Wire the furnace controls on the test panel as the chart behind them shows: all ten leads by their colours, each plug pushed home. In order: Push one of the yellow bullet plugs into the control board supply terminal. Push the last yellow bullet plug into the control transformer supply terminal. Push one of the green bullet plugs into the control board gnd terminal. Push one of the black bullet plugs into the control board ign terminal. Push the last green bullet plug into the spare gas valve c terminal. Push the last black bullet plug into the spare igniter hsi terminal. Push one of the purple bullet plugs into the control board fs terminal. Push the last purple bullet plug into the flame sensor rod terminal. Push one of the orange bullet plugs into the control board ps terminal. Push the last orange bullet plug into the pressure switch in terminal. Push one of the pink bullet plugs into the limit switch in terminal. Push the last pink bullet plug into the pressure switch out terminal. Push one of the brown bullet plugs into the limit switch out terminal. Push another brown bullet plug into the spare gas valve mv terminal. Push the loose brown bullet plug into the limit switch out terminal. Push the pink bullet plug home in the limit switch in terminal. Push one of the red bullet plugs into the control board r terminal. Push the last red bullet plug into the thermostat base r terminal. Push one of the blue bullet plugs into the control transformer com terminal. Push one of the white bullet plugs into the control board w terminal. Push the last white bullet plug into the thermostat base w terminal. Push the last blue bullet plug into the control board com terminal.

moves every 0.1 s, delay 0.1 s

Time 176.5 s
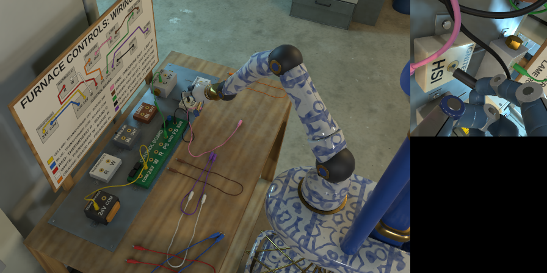C550 R484788544440560553455420539012t500528602i506502642m493502642e560688477

R504508496i486494490
R504511497i486492490m513491490
R503514498
R503515497
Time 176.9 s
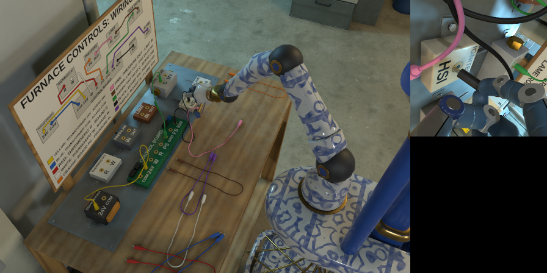C550 R485789543439559554456419539015t500528601i507506643m493507643e560687477

R503514495
R502512496
R501510500
R500507502
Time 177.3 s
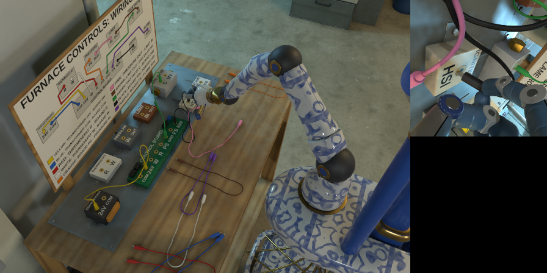C550 R485790543439558554456419538019t500528601i508509644m493509643e560688478

R500503501
R500499500
R500498500
R500500500
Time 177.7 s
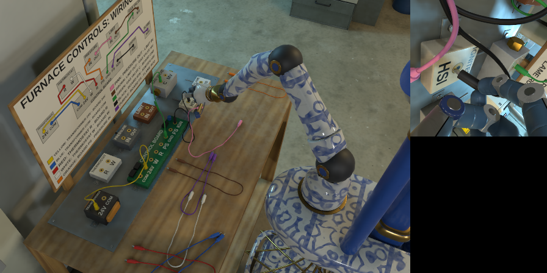C550 R484788544440559553455420539014t500528601i507503643m492503643e560688477

hold
hold
R501495499
R501489500
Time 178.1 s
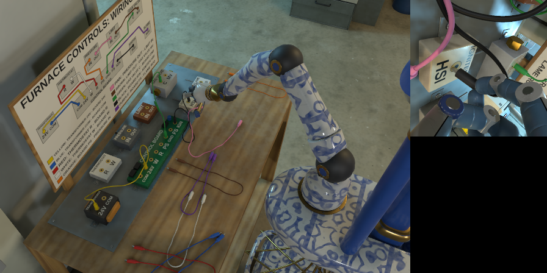C550 R484788544440560553455420539013t500528601i507501642m492501642e560687477

R500486500t500500501m514496491
R500487500i486499492m514498492
R500492500t500500499m514499492
hold
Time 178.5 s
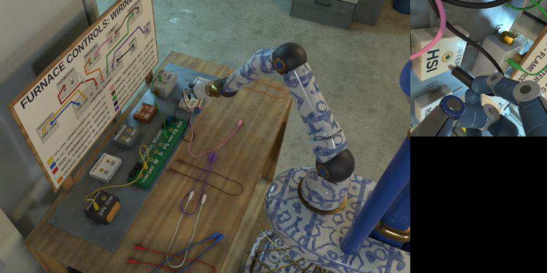C550 R485783543440560553455420540013t500528602i507497641m493498641e562684475

hold
hold
R498503501
R496507503499500501500
R495509503
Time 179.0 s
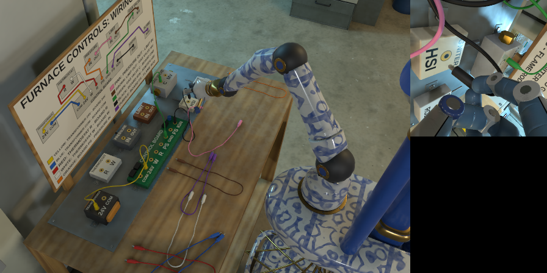C550 R484783544440560553455420540013t500528601i507497641m493498641e562684475

R496507503
R498507501
R500507500
R500505502
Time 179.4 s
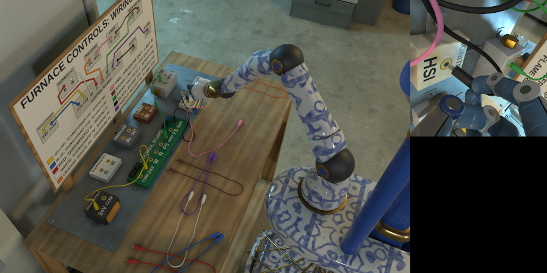C550 R482786545440560552455420541013t500528601i507497641m493498641e561687477

R500503504
R499503504
R499502504
R500502502
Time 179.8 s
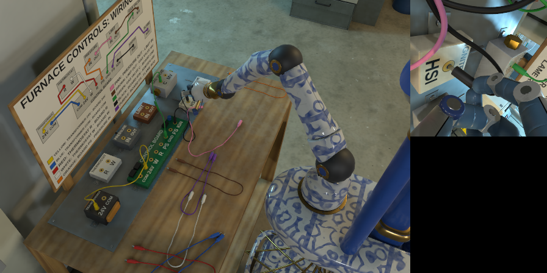C550 R482788546439560552455420540013t500528601i506498641m493499641e560689479

R501502499
R502503497
hold
hold
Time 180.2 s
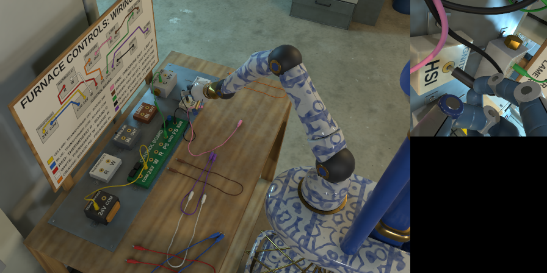C550 R482788546439560552456420540012t500528601i506499642m493500642e560689479

R500502499
hold
hold
R502503498
